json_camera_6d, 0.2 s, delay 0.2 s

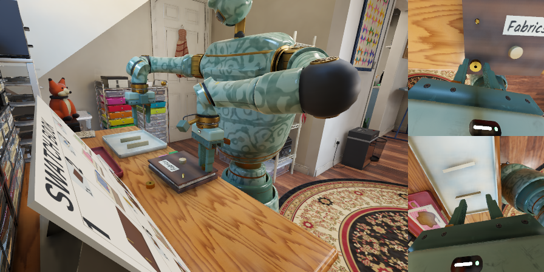R -263 -65 862, -2 95 31, 79 -17 59, 44. L 4 86 612, -4 95 30, -46 -29 84, 33. Base. Camera 317, 2 -95 -31
{"right": {"position": [-0.263, -0.065, 0.862], "rotation": [-0.617, -0.255, 0.745, 0.787, -0.172, 0.593], "gripper": 0.044}, "left": {"position": [0.004, 0.086, 0.612], "rotation": [-0.885, 0.106, -0.453, -0.463, -0.286, 0.839], "gripper": 0.033}, "base": [0.000, 0.000, 0.000]}

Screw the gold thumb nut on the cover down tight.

{"right": {"position": [-0.263, -0.065, 0.862], "rotation": [-0.617, -0.255, 0.745, 0.787, -0.172, 0.593], "gripper": 0.044}, "left": {"position": [0.004, 0.087, 0.611], "rotation": [-0.885, 0.106, -0.453, -0.463, -0.288, 0.838], "gripper": 0.000}, "base": [0.000, 0.000, 0.000]}
